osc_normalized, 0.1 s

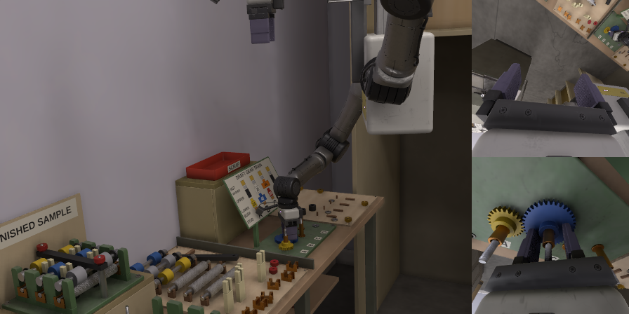R 346 -112 31, 0 0 -100, 35 -94 0, 42. L 327 461 729, 0 0 -100, 0 -100 0, 94. Base. Camera 173 1678 756, 18 -95 -23, -98 -17 -7

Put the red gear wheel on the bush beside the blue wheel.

[0.000, -0.006, 0.081, 0.000, 0.000, 0.000, 0.12, 0.000, 0.000, 0.000, 0.000, 0.000, 0.000, -1.00, 0.000, 0.000, 0.000]
